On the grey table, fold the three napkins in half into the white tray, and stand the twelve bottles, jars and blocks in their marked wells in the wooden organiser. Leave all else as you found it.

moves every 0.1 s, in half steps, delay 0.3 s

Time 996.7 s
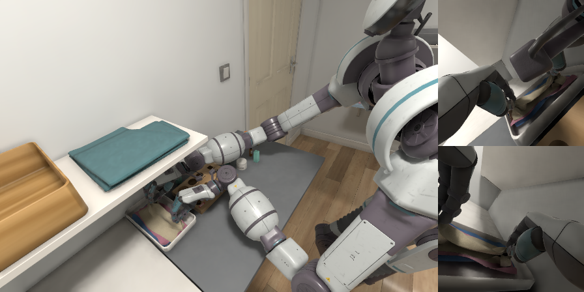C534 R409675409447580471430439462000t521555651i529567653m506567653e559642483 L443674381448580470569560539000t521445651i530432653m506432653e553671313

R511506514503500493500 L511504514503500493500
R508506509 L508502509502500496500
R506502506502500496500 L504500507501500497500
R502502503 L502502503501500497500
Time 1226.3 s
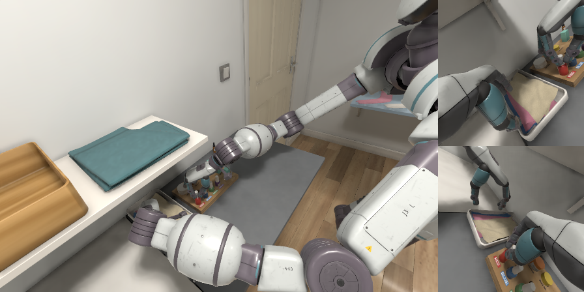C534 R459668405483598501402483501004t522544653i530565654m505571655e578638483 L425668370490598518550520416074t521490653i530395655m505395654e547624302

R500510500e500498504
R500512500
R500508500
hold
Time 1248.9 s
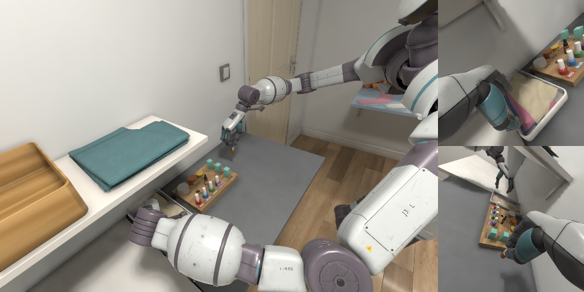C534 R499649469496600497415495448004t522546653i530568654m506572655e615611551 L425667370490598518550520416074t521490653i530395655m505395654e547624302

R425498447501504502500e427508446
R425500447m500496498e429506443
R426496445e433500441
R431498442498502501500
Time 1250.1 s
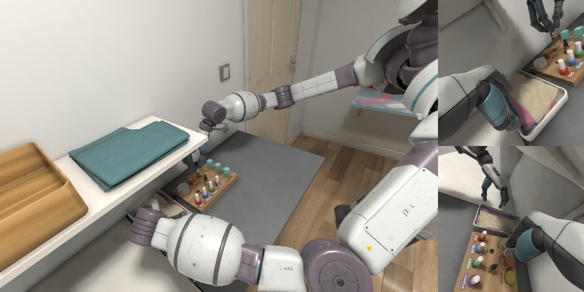C534 R458651429496600498412495453003t522546653i530568655m505572654e573613511 L425668370490598518550520416074t521490653i530395655m505395654e547624302

R506558494
R504540500t500505498i500498499m501497499
R501522502
R500508500
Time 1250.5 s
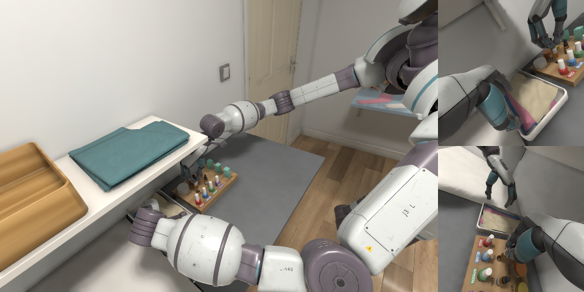C534 R457663423496600498411495454003t522546653i530568655m505572654e573618505 L425668370490598518550520416074t521490653i530395655m505395654e547624302

hold
hold
hold
R501502502
hold
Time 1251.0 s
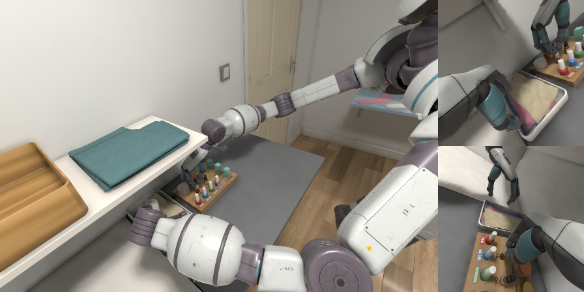C534 R457666423495600498411495454004t522546653i530568654m506572655e574620505 L425668370490598518550520416074t521490653i530395655m505395654e547624302

R499504503
hold
hold
hold
hold
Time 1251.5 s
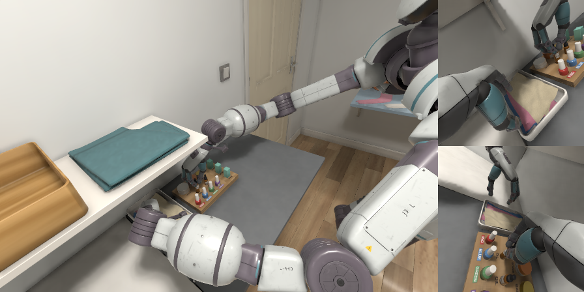C534 R457667423495600498411495454004t522546653i530568654m506572655e574620505 L425668370490598518550520416074t521490653i530395655m505395654e547624302

R500502500
hold
R500502500
R500502500
R500506500
R500508500
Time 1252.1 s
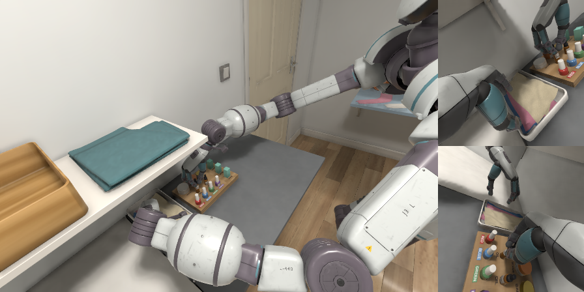C534 R457667423495600498411495454004t522546653i530568654m506572655e574620505 L425668370490598518550520416074t521490653i530395655m505395654e547624302

R500510500
R500510500
R500512500
R500510500
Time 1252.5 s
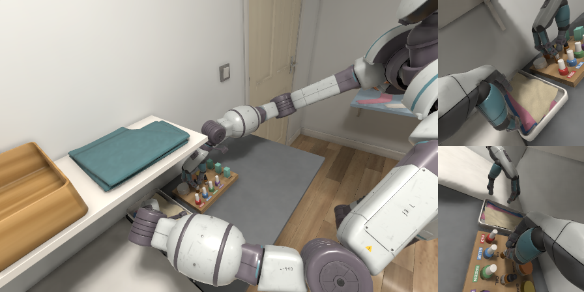C534 R457668423495600498411495454004t522546653i530568654m506572655e574621505 L425668370490598518550520416074t521490653i530395655m505395654e547624302

R500510500
R500510500
hold
hold
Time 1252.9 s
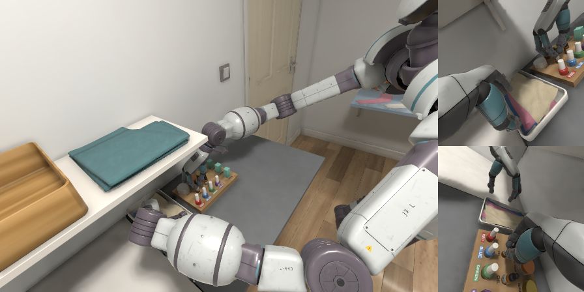C534 R457671423495600498411495454004t522546653i530568654m506572655e575622504 L425668370490598518550520416074t521490653i530395655m505395654e547624302

R500500500
hold
Rt500504499i500499500
Rt500501500m500499500
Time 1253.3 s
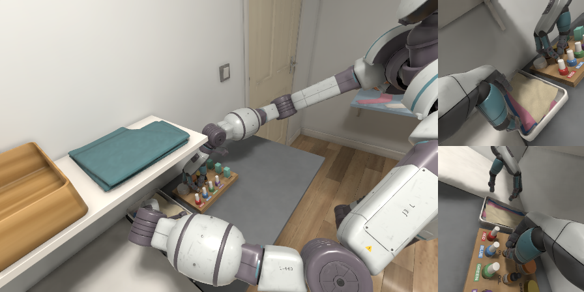C534 R457672423495600498411495454004t522546653i530568654m506572655e575622504 L425668370490598518550520416074t521490653i530395655m505395654e547624302

Rt500499500i500500499m500501500
Ri500501500
Rt500499500m500501500
Ri500502500m500501500
Rt500497500i500504500m500503500
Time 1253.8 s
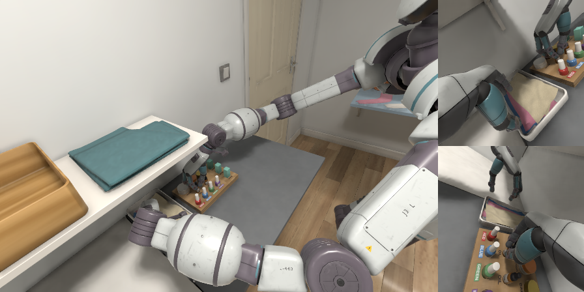C534 R457672423495600498411495454006t522545653i531569654m506573655e575622504 L425668370490598518550520416074t521490653i530395655m505395654e547624302

Rt500493500i500509500m500507500
Rt500492500i499510500m500508499
Ri499506500m500504500
hold
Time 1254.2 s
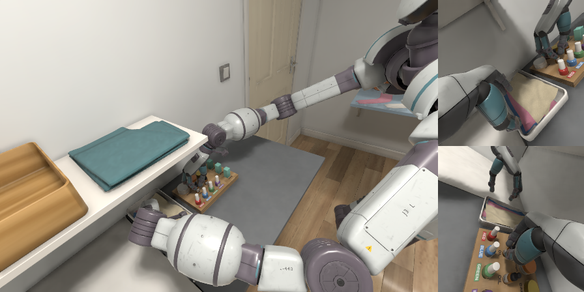C534 R457672423495600498411495454014t522541653i531574654m506577655e575622504 L425668370490598518550520416074t521490653i530395655m505395654e547624302

Rm500499500
R500498500
R500492500
R500482500i500501500e495488508
R500472500e494484509
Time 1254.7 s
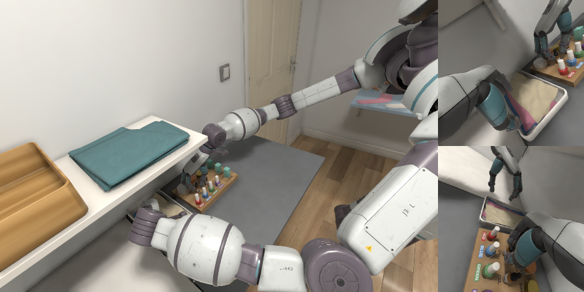C534 R457672423495600498411495454024t521536653i530580654m506581655e575622504 L425668370490598518550520416074t521490653i530395655m505395654e547624302

R500464500e494484509
R500462500e494486506
R500464500t500499500m500501500e494484506
R499470498
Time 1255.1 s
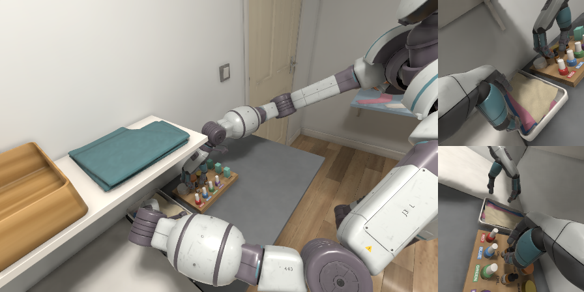C534 R457668423495600498411495454025t521536653i530581654m506581654e574620505 L425668370490598518550520416074t521490653i530395655m505395654e547624302

R499480498
R500492500
hold
hold
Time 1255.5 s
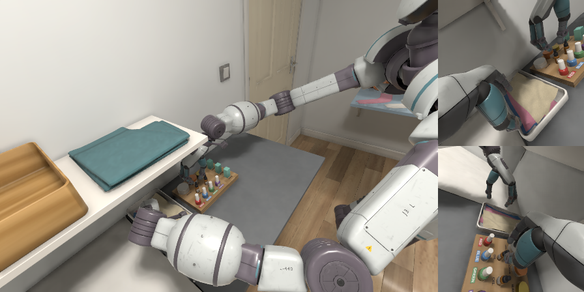C534 R457661423495600498411495454026t521535653i530581654m506582654e573617506 L425667370490598518550520416074t521490653i530395655m505395654e547624303

hold
R515496505498502501500t500498500i500503500m500502500 L510498496500498500500t500501500i500498500m500498500
R531492512499506503500i500502500m500501500 L518498491i500499500m500499500
R545488519499508503500t500495500i500505500m500504500 L530498488500496500500t500504500i500496500m500496500
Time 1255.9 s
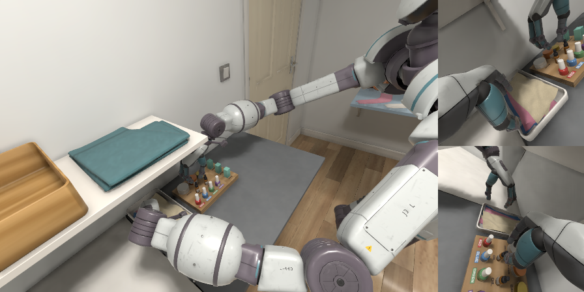C534 R457660423495600498411495454026t521535653i530581654m506582654e573617506 L425668370490598518550520416074t521490653i530395655m505395654e547624302

R553484521498510504500t500498500i500501500m500501500 L537496487500494500500t501501500i500499500m500499500
R560484524498512504500t500496500i500504500m500504500 L539496483500492500500t501504500i500496500m500496500
R565488526499512503500t500499500i500501500m500501500 L537496484501494502500t500501500i500499500m500499500
R566486527499512503500t500496500i500504500m500504500 L535496485501494502500t500504500i500496500m500496500
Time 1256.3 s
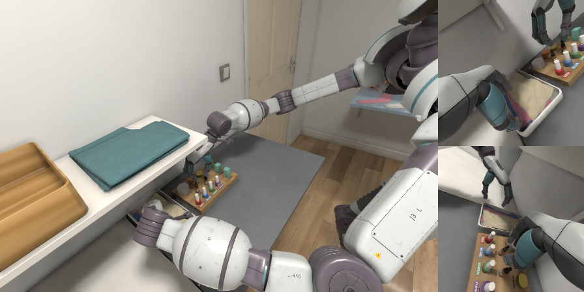C534 R465657427493600497409492459033t521531653i530585654m506585654e579620514 L430667368489598517553520417080t521492653i530392655m505392654e552625296

R567488529498514501500t500499500i500501500m500501500e547510546 L534496486502494499500t500501501i500499500m500499501
R567490529498514501500t500496500i500504500m500504500 L532498487501494497500t500504501i500496500m500496501
R566492527500516500500t500499500i500501500m500501500 L529498487500494500500t500501500i500499500m501499500
R566490527501516502500t500496500i500504500m500504500 L529498489500494500500t500504500i500496500m501496500
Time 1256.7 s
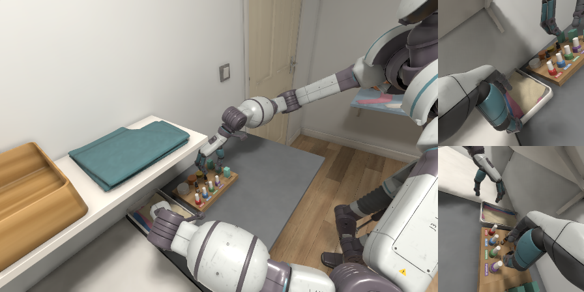C534 R479654432489599497406489468039t521528653i530588654m506588655e590623523 L438666365487598517557521420086t521495653i530389655m505389654e559626288

R566490527501516502500t501499500i500501500m500501500 L528496488500494500500
R566490530500516500500t501495500i500504500m500504500 L528496488500494500500t500506500i500494500m500494500
R566492527500516500500t500498500i500501500m500501500 L526498489500494500500t500502500i500498500m500498500
R566492527501516502500t500496500i500504500m500504500e545502531 L524498490t500504500i500496500m500496500
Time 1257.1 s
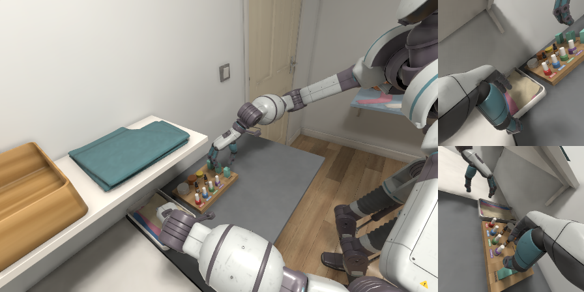C534 R493652439487599498403487479045t521526653i530591654m506591655e600626531 L444666362487598516560521423093t521499654i530385655m506385655e565626281

R567494529501516502500t500499500i500501500m500501500 L525498491501496497500
R566492530500514500500t500496500i500504500m500504500 L524496492502494499500t500506500i500494500m500494500
R566494527500514500500t500499500i500501500m500501500 L523498491500494500500t500502500i500498500m500497500
R566494530501516502500t500496500i500504500m500504500 L521498492500494500500t500504500i500496500m500495500
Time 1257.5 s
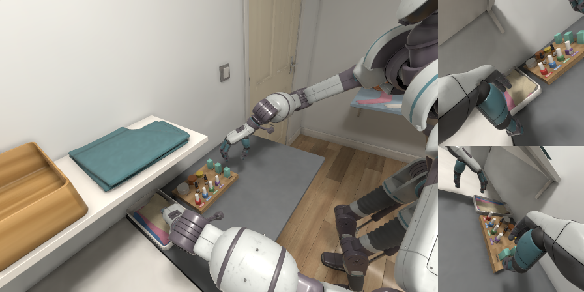C534 R507650445485599499402485491052t521522653i530594654m506594655e610627537 L449665360486598516563521425103t521504653i530380655m506380655e570625276

R567496529502516499500t500499500i500501500m500501500 L521498492
R567496529502516499500t500495500i500504500m500504500e545496524 L519498493500496500500t500504499i500496499m500495499
R565496528501516502500t500499500i500501500m500501500e545494524 L516496495500494500500m500497499
R562498528501514502500t500496500i500504500m500504500 L513498494500494500500t500504499i500497499m500497500
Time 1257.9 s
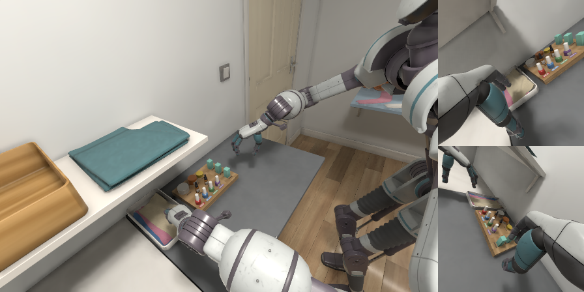C534 R521649451484599500401484502058t521519653i530597654m506597655e621628543 L454664358486598515566521428114t521509653i530374655m506375655e574624272

R555500525500512500500t500499500i500501500m500501500 L511500495500496500500t500501500i500499500m500500501
R540500520502510499500t500496500i500504500m500504500 L507498496500496500500t500502499i500498499m500498500
R529502513502508499500t500493500i500506500m500506500 L506502499
R516500507t500490500i500509500m500509500
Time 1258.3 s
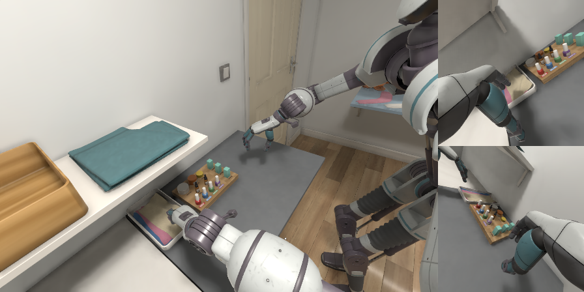C534 R534648457482598502402482512064t521516653i530601654m506600655e631627548 L457664357485598515569521431119t521512652i530371654m506371655e577623269

R504500502t500489500i500510500m500511500
Rt501489500i500511500m500511500
Rt501489500i500511500m500511500 L500500500
Rt500489500i500511500m500511500
